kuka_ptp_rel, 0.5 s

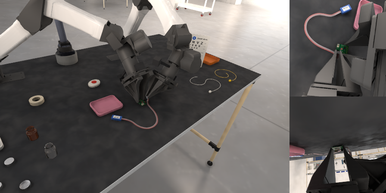R joints 53 55 56 34 121 35, 466 133 15, 71 8 -70, -13 99 -2, 24. L joints 1 35 91 48 55 102, 492 156 43, 8 -58 -81, -99 -15 1, 8. Camera 899 -188 418, -63 51 -59, 58 81 8

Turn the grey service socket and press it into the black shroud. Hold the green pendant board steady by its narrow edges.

R: PTP_REL {A1 0.00, A2 0.03, A3 -0.04, A4 0.00, A5 0.06, A6 0.11}
R: GRIP(21.5)
L: PTP_REL {A1 0.20, A2 1.92, A3 -0.39, A4 -0.11, A5 -0.85, A6 -0.62}
L: GRIP(3.6)
